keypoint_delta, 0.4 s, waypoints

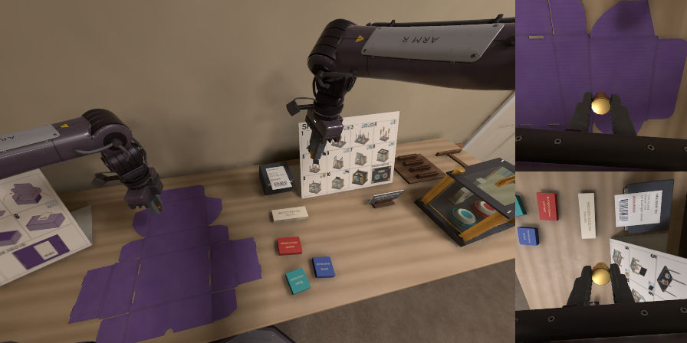R 168 365 433, 0 100 0, -20 0 98, 23. L -315 507 338, 0 100 0, -10 0 100, 23. Base. Head 3 46. Camera 641, 0 72 70, 100 0 0

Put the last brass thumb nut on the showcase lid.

R500500500499500510502500492 L608478468486501483515500512 B500500500 E501500
